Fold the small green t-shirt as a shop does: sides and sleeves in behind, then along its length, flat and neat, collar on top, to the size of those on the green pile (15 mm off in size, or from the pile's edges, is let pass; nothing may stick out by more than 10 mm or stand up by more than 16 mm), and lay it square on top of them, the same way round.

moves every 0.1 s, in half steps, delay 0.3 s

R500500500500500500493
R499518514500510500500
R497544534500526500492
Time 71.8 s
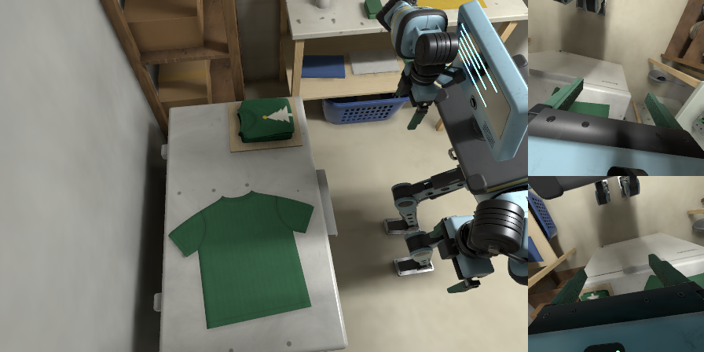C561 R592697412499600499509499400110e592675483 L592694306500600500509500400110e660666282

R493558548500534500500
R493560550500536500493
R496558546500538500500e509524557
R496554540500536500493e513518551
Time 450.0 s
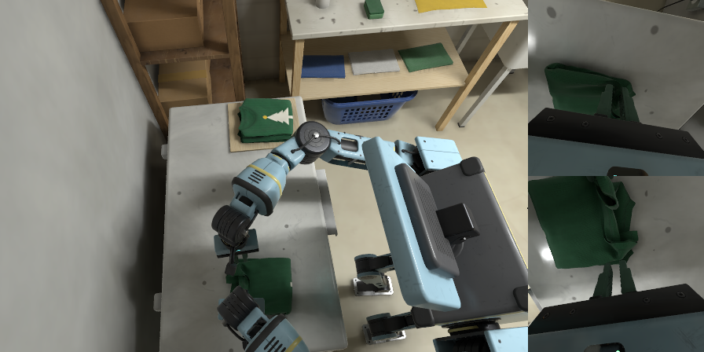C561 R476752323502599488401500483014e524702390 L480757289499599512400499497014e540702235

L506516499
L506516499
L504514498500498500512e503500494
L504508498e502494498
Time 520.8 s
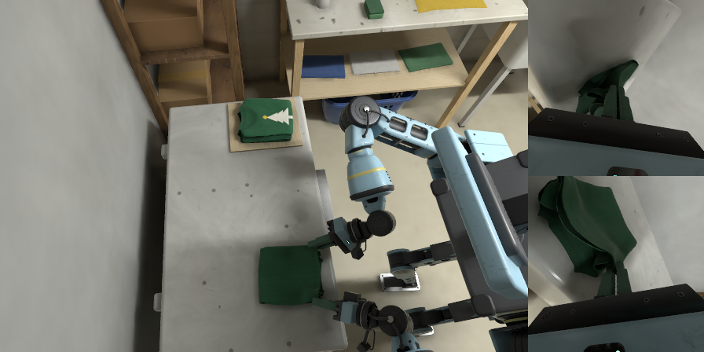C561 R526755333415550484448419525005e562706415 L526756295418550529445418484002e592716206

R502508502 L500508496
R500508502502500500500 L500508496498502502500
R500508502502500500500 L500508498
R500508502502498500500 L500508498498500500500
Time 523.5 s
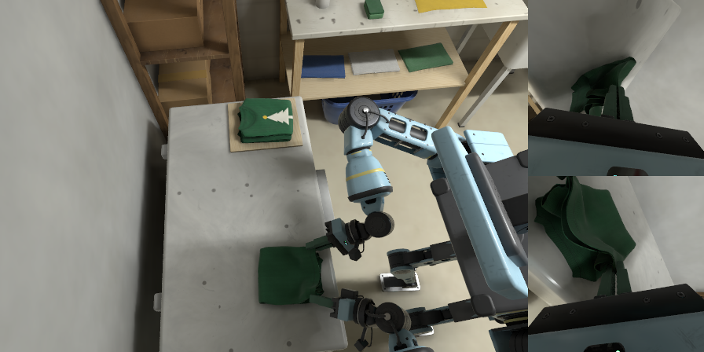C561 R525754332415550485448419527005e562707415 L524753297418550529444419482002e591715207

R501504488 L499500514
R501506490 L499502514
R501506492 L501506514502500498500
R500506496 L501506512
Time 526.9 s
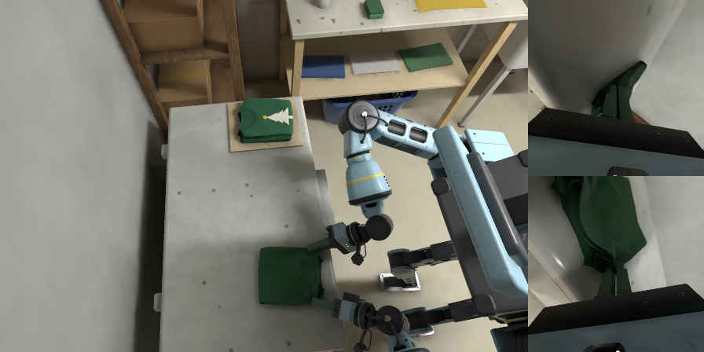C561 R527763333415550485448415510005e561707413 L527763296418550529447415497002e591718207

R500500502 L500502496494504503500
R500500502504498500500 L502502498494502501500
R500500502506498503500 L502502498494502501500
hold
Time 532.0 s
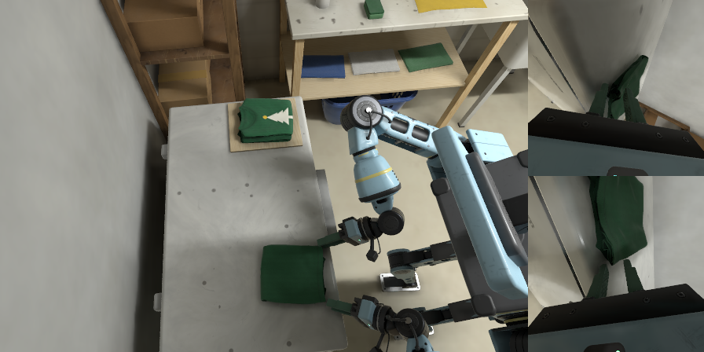C561 R535762337415550484451413491028e562703414 L538762294418550529453413517028e594715204

R504482500501514488500 L504494498500490496500
R506480501502516484500 L504492498501488494500
R504480498502516484497 L504494500503490494496
R504482498502516484500 L502494500503490494500
R502486496502514484500 L502494500503488494500
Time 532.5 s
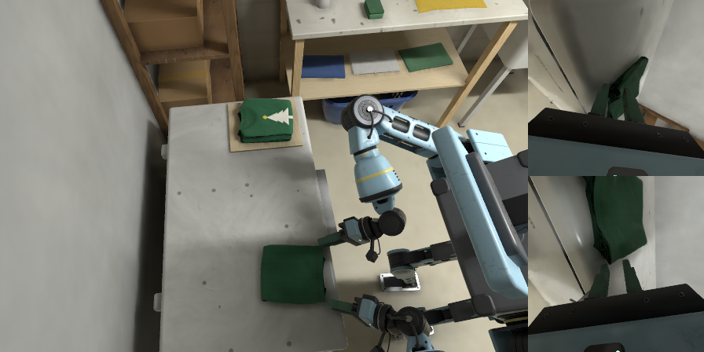C561 R536760337416554489447416493025e563701413 L539761294418551527451414515025e593714205

R497490494502510484500 L502492502503486494500
R489490491502504484496 L502492502503486494496
R477490488500500484500e504492502 L500494502501488494500
R468490483498500482500e502496500 L500494504501488494500
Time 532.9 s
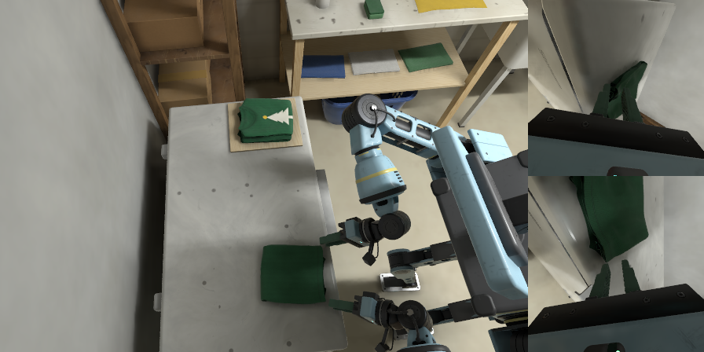C561 R537756337424565500435424500022e563698409 L539760294419554520446416508021e590712209

R458492480500500482500e499498494 L500494504503486494500
R450494479500498482497 L500494504503486494496
R444494476500498482500 L500496504503486494500
R442496476500500484500 L497496506503488492500e488488523
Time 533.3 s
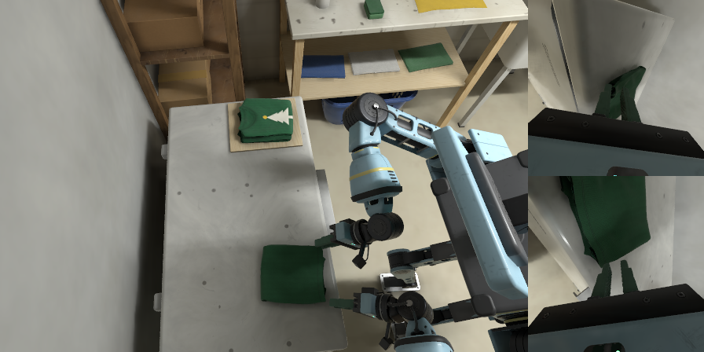C561 R532754334432573500427432501018e563697409 L540758294419557513442418502017e588711212

R440496476500500484500 L495496508499494490500
R442498476500500482496 L493496509495498489496
R448500477498500484500 L487496513493500489500
R454502479497500486500 L483496514493500489500
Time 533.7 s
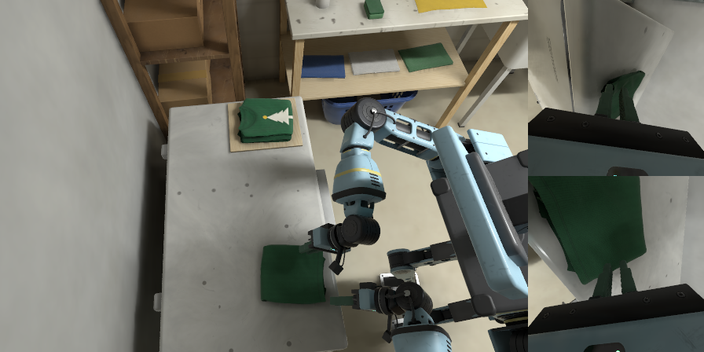C561 R520752329443582500418443500015e562698405 L539757295421561506439421494013e585708216

R456502482499500486500 L482498516493500487500
R458506482501500486500 L483498514495500487500
R460508480499500486500 L483500512495502489500
R460510480499500488497 L487502511495502491503
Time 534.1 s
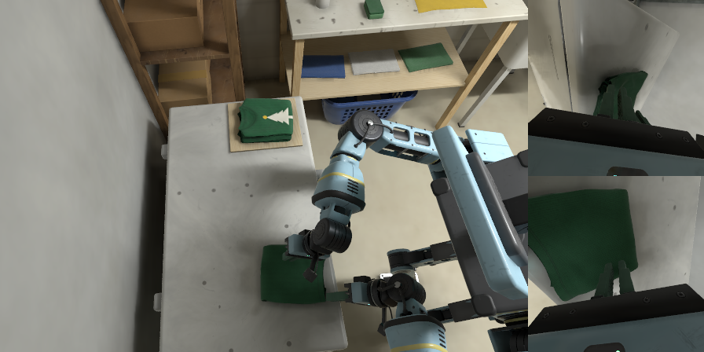C561 R508752324454589500411454501011e559701397 L537756298427568503432427497008e583705221

R460512482499500488500 L491510507497500492503
R462514482499500488500 L493520505499500492497
R461514484501500488500 L498524504
R465516485501500490500 L500524500e498506500
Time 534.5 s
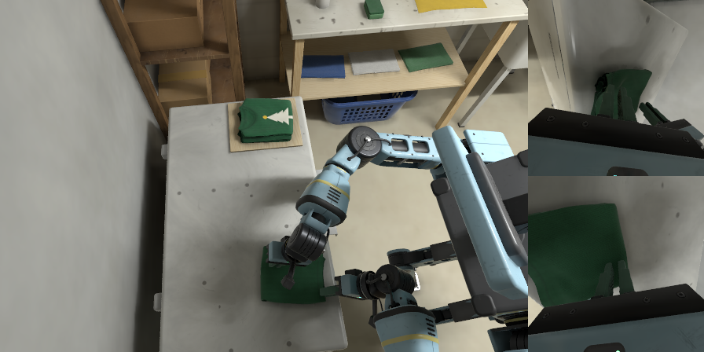C561 R499754320464593500407464501006e558706386 L533756301433574500426433500009e581704225

R481524490499500494500 L502522500
R494532497500500500504 L500518500
R498532504500500502504 L500514500
R500528502500500500504 L500510500
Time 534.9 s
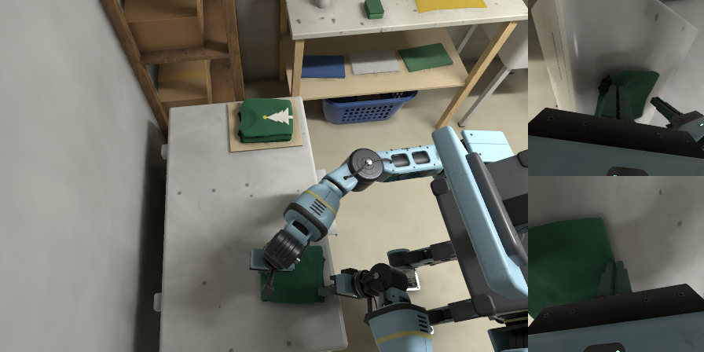C561 R491758316474597500403474500006e559711371 L532761302436576500424436501003e579706227

R500522500500500500504
R500516500500500500504 L500502500
R500510500500500500497
hold
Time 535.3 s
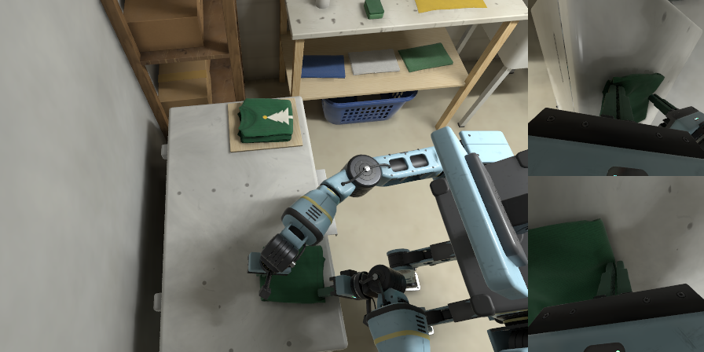C561 R490764316475597500403475500006e558715371 L533764302435576500424435501002e579707227

R498502500
hold
hold
R500492500
R500480502
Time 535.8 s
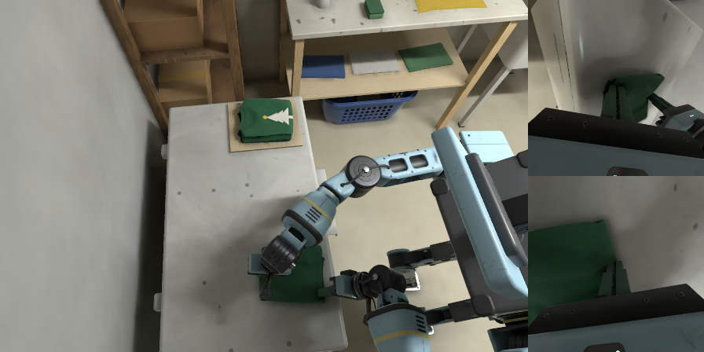C561 R490766316475597500403475500003e558716371 L533765302435576500424435501002e579708227

R499472510
R498470520
R499480530
R499492534
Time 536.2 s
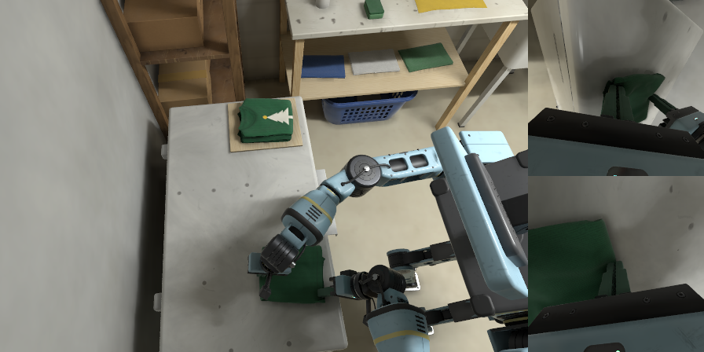C561 R490762317474597500403474500003e558714372 L533765302435576500424435501002e579708227

R499508528
R500518518
R501524508
R500524502
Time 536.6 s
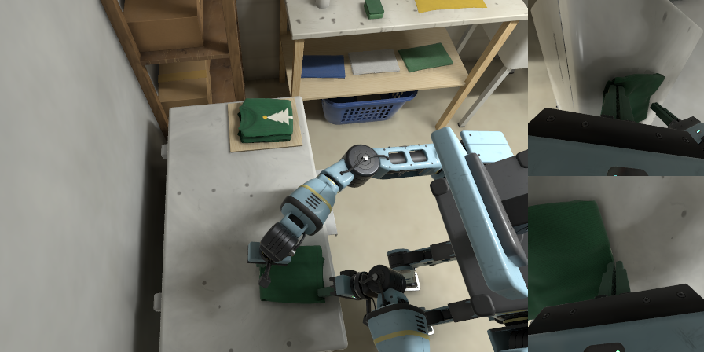C561 R490760323474597500403474500003e558712377 L533765302435576500424435501002e579708227

R500520500
R500514500
R500510500
hold
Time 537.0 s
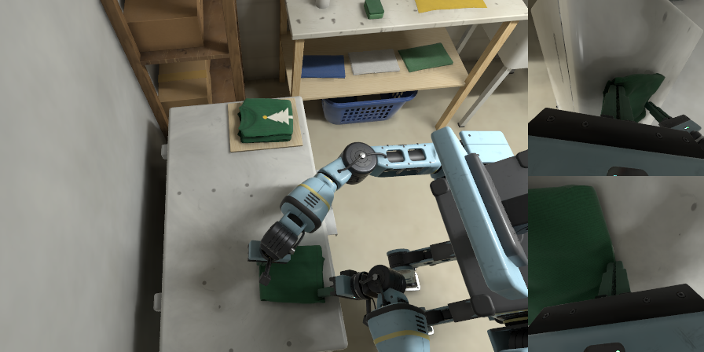C561 R490765324474597500403474500003e557714381 L533765302435576500424435501002e579708227

hold
L498504500
R500506502 L498506500
R500500500
R498490500 L500500500
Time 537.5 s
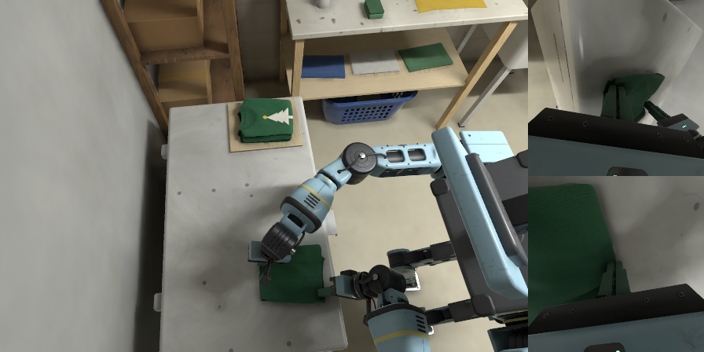C561 R490765324474597500403474500003e557715381 L533765302435576500424435501002e579708227

R498478500 L500494500
R502468502 L498486500
R511464507500500504500 L494472497500500496500
R521466512499500506500e502470538 L490464495501500494500
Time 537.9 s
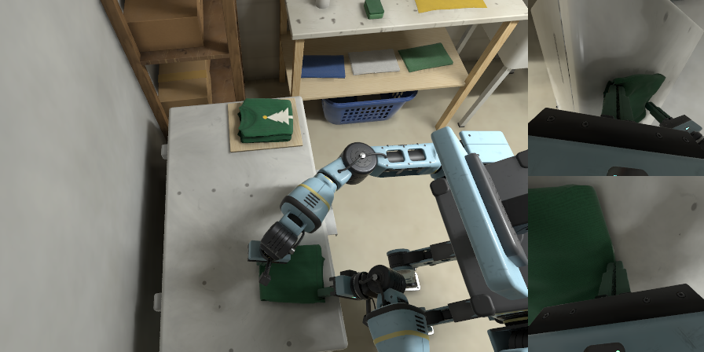C561 R490764324474597500403474500003e557714381 L533765302435576500424435501002e579708227

R527472515499500506500e504472545 L484468496501500492500
R529478513499500506500e504476543 L478478498501500490500
R531490509501500508500 L470484499499500490500
R536496505501500512500 L464486500499500488500
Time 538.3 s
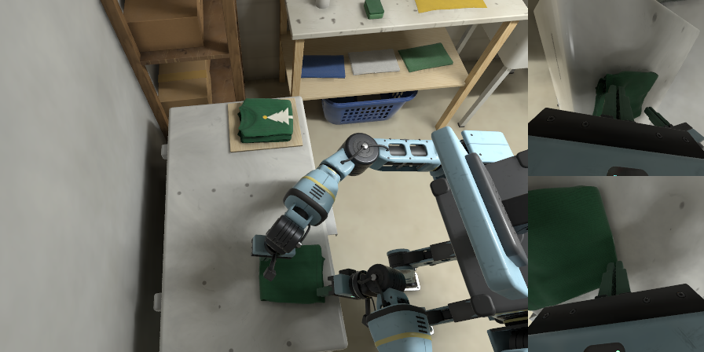C561 R493756326471596500404471500003e557709385 L531759301438578500422438500003e580705226

R540502506501500514500 L458490500499500488500
R542498504501500514500 L452490501499500488500
R544498504501500514500 L449492503501500486500
R546500504499500514500 L447494503501500486500
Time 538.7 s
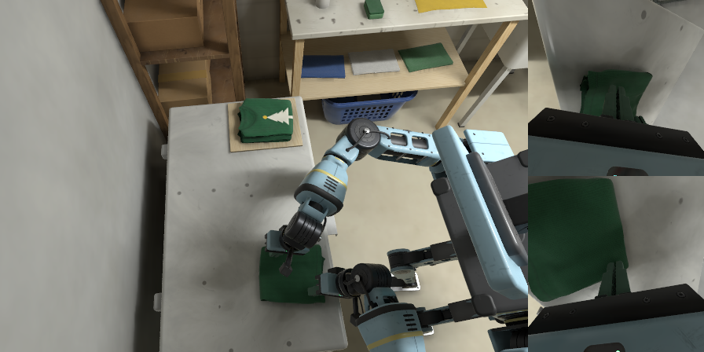C561 R500754328464593500407464500003e558705394 L524755301445584500416445500003e579703228

R546500504499500512500 L449498503499500488500
R559502492504490518500 L442496498500496484500
R564502484509478529500 L438500496498492476500
R498500498500498500500 L502500498500500500500
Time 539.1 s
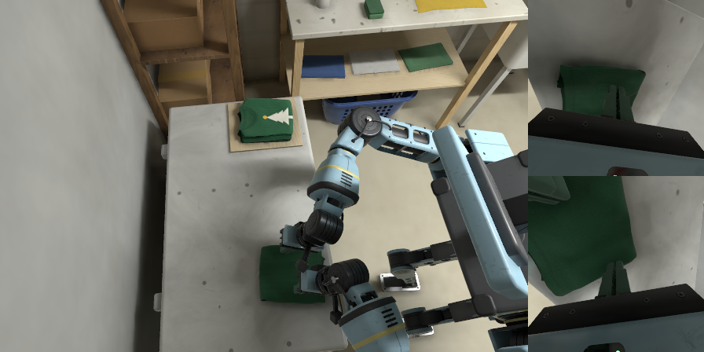C561 R508753331457590501410457508003e560702402 L514754302451587502413451502003e577704233

R464496515500506498500 L537506512
hold
hold
hold
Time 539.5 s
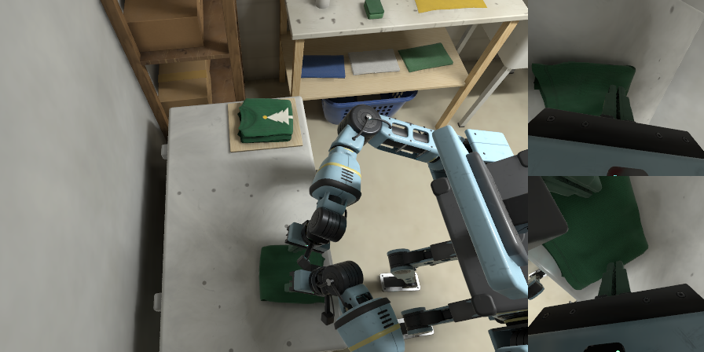C561 R511754332465594501408466520003e560703404 L511753303445583505417445504003e577706232

R497498506 L502502496
R499500512 L501500490
R498500522 L499500486
R499500526 L497500486
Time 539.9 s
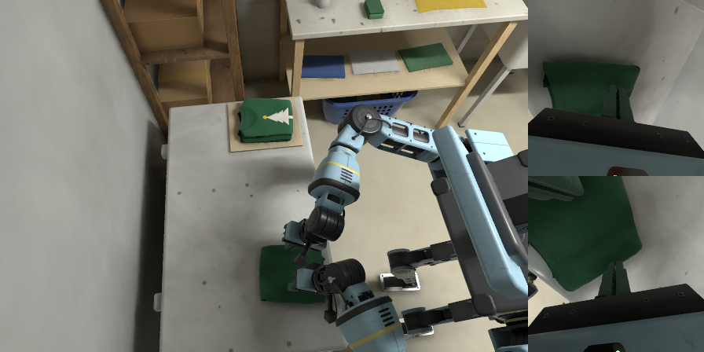C561 R510753333461592502409461517003e560702404 L512754303448585504415448504003e576706233

R505500529 L493502485
R509500527 L489500485
R516500518502496504500 L485500490500498496500
R523500506503494508500 L482498496499498492500
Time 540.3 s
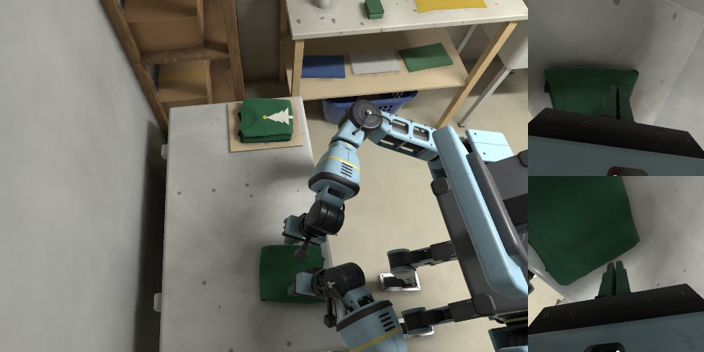C561 R511753339460592502410461516003e561703410 L511754300449586503414449504003e577706231

R524500504503492510500 L482498500499498490500
R522500504503492510500 L482500500499498488500
R524502502503492510500 L482500500499496488500
R524502502503492510500 L480500500499496490500
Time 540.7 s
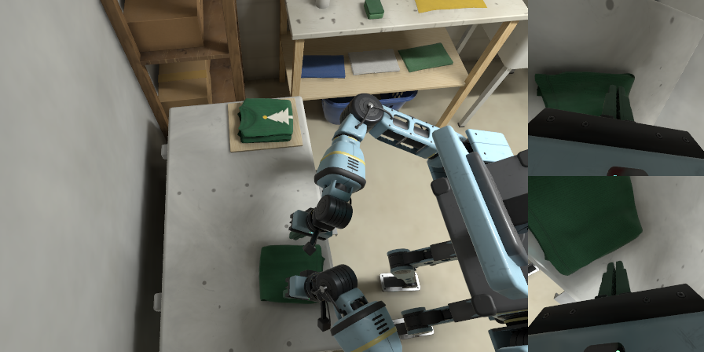C561 R515753341456590502411456513003e563702413 L508753299452588503412452503003e576707232

R522502502505492513500 L480500502499498490500
R520502502505492513500e505490507 L480500504499498488500e491496535
R520502500503492510500e506490505 L480502502497498488500
R520502500503492510500 L480502504499498490500
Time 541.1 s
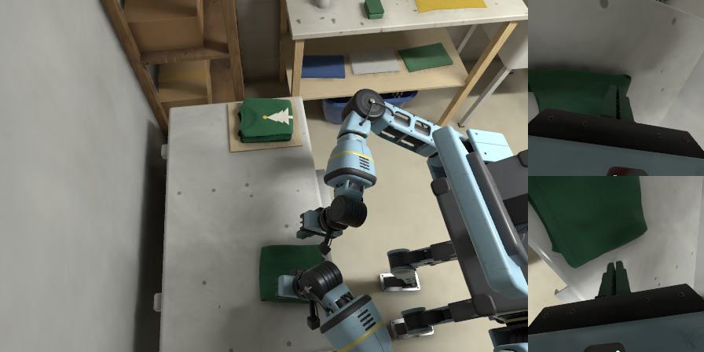C561 R520754342448586501414448506003e564701417 L504753299460592501408460501003e574707238

R520504496503494510500 L475504506499498492500
R521504492501498508500 L473502507499498494500
R522506482501500506500 L471504509500500496500
R520508476502500504500 L471506509500500496500
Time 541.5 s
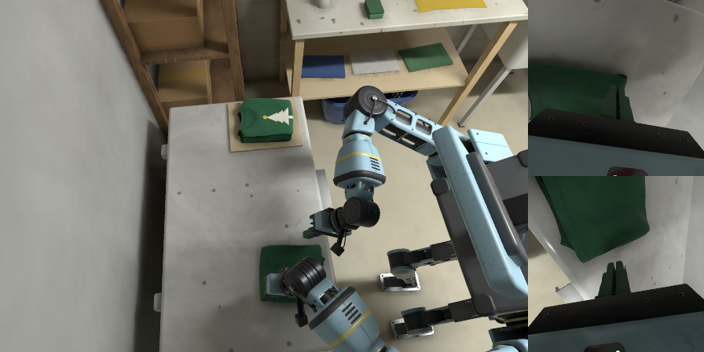C561 R524754342441581500419441499003e565700418 L499754300469595500405469500003e572707246

R519508470500500504500 L475506512501500494500
R515508469499500506500 L479506514501500494500
R513508471 L486508515498500496500
R509510473500500504500 L494510516
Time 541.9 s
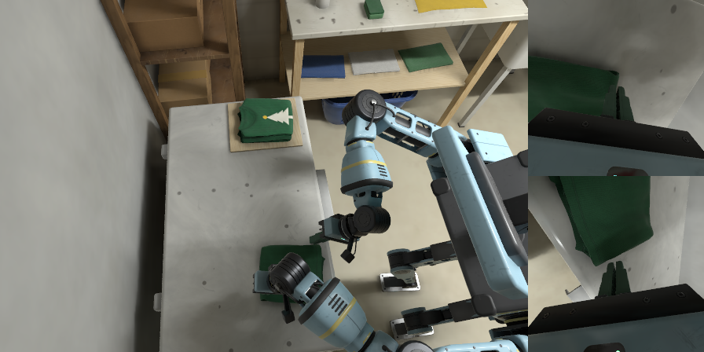C561 R529756337437578500422437498003e564699415 L493755302473596500404473500003e570709255

R507510473500500504500 L496514516
R505512474 L498518516
R502520484 L499524510500500500500
R500526496 L500530504
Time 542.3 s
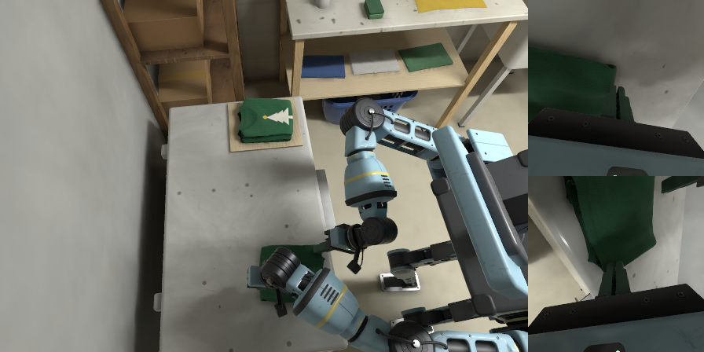C561 R532758331435576500424435499003e562700408 L490757305476597500403476500003e569711265

R500526500e496508496 L500530500
R500522500e498504496 L502526500
R500518500 L502520500
R500514502 L500516500
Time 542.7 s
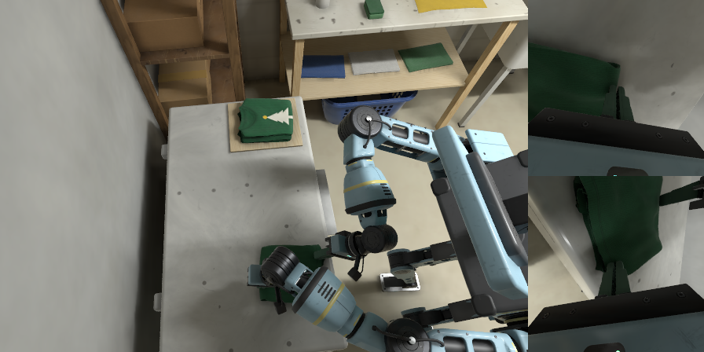C561 R532762328434575500425434499003e560702403 L490763307476597500403476500003e569714267

R500510502 L498510500
hold
hold
R500500500 L498500500
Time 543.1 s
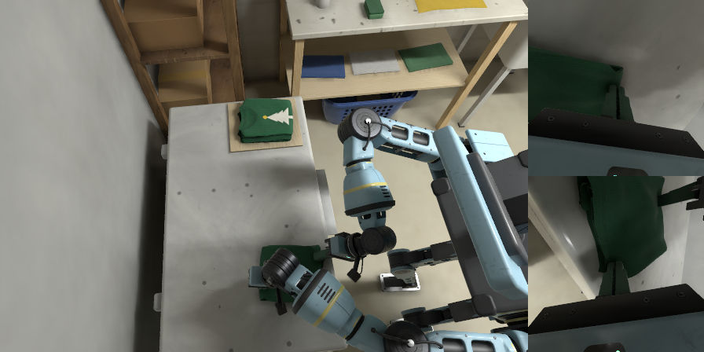C561 R532765328434575499425434499002e560703403 L491765307476597500403476500002e568716265

R500490500 L498492500
R496476504498500498500 L498488500502500500500
R491464507496500496500 L500486498
R487468511495500493500 L500486496502500500500
R483474512495500493500 L498486496
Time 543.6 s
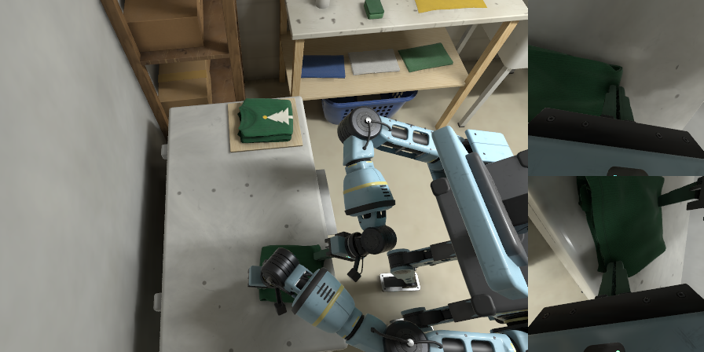C561 R532763328434575499425434498003e560703403 L490764307476597500403476500003e568716266

R477482514495498491500 L498488496502500500500
R473486513493498489500 L500488496504500500500e501488490
R466490515493500489500 L501490494
R462492516493500489500 L501490494504500498500
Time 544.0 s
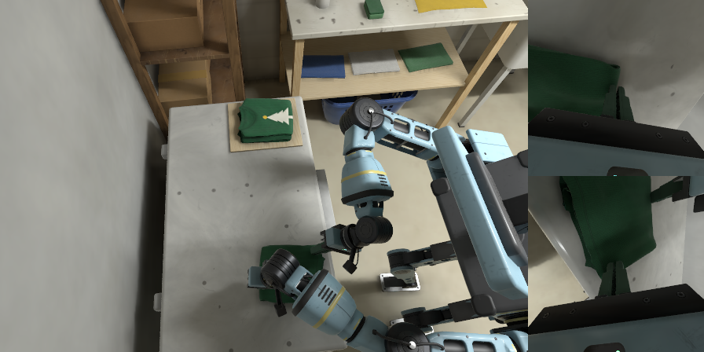C561 R529756331438578496422438501003e562701408 L490761306476597501403476500003e569715265

R458492518493498489500 L501494492506500499500
R454492516493498489500 L499494490506500501500
R453496511495500489500 L499494490506500501500
R453496509495500489500e500506504 L501494490506500499500
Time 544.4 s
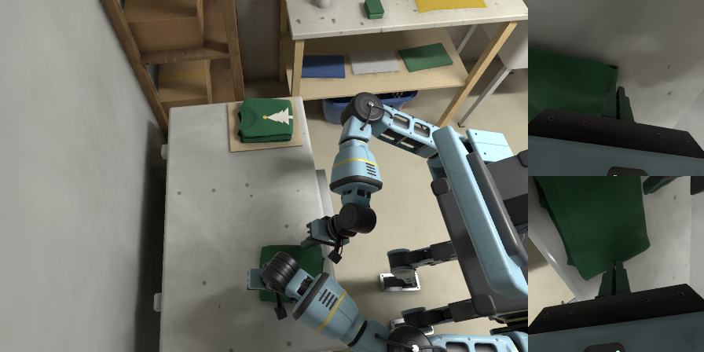C561 R521754334445583492417445503003e563702414 L490759305476597504403476499003e569713263

R455496504493498489500e498504498 L501494486506500499500
R458498500495498489500 L499496486506500501500
R458502494495498489500 L499498490508500501500
R459504492495498487500 L501498490
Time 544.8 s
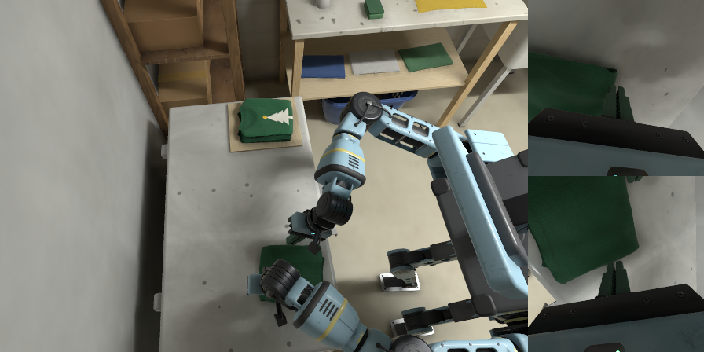C561 R510753337452587488412452505003e563704417 L490758303476597509403476498003e569713259

R460506494497498488500 L501498492506500499500
R462506494497498490500 L501498494508500501500
R462508494497498490500 L500502496506500501500
R463508492497498490500 L498504496506500501500
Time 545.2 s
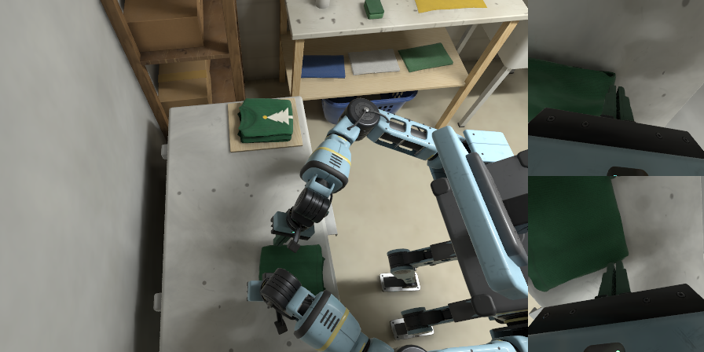C561 R501753336461591484408461505003e561707413 L490757300476596513403476497003e569713254

R463510492497498490500 L498506498506500499500
R467512493497498492500 L500508498504498498500
R480522494 L502516500502500500500
R492532495500500498500 L502526500
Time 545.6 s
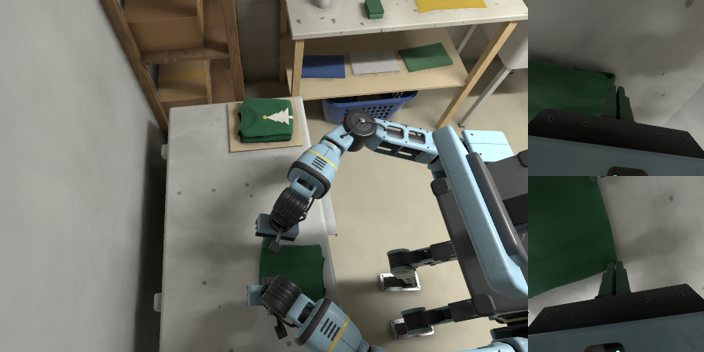C561 R492755334469593481405469504003e559710405 L490758299476595518403476495003e570714251

R498530496 L500528500
R500526498 L500526498
R500522500 L500520500
R500514502 L500514500
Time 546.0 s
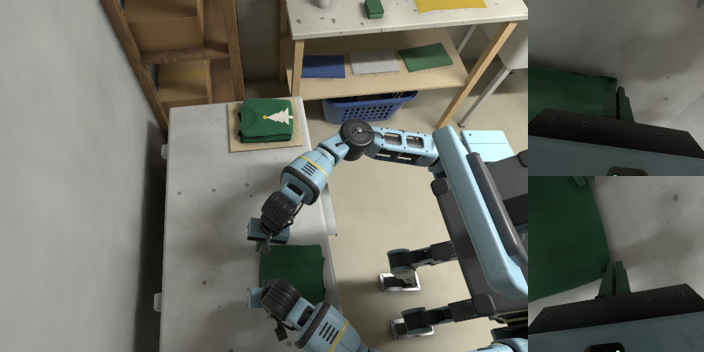C561 R489761333473594480404473504003e557713400 L491762299476595520403476495003e570717249

R500508500
hold
hold
hold
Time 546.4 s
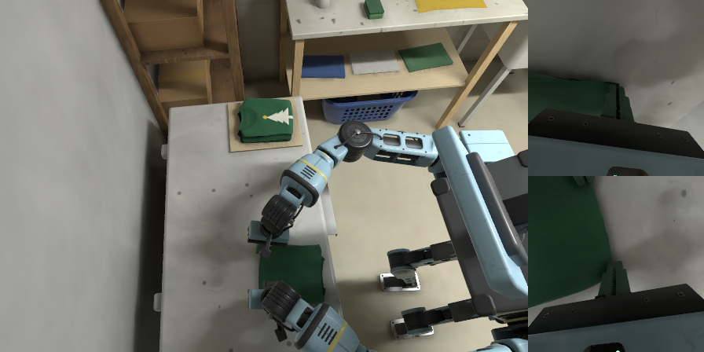C561 R489765333472594480404473504003e557716400 L491765299476595520403476495002e570719248

R500500500 L500506500
L500508500
R500498500
hold
R500500498 L502506498500498500500
R502500496500498500500 L504506496500496500500
R505500492500496500500 L509504493500496498500e503490488
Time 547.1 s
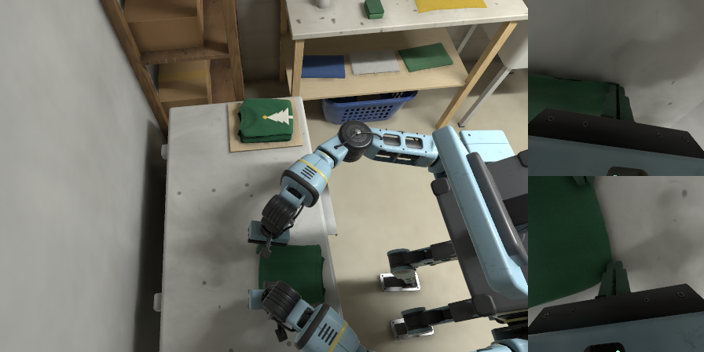C561 R489764333472594480404473504003e557716400 L491766299476595520403476495002e570719248

R505500492500494500500 L513504491500496498500e506492480
R507502491500494500500 L513504489500494500500
R507502489500494500500 L513504489498494500500
R505498488500494500500 L515504489498494500500
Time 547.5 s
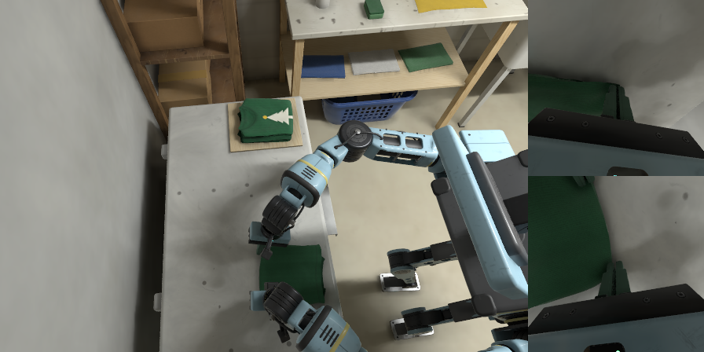C561 R490764332473594480404473502003e557715400 L492765298475595520403476492002e570718246

R507500491500494500500 L515504491500494498500
R505502494500496500500 L511504493500496498500
R502502496500498500500 L509504495
R502500498500498500500 L504504496500498500500
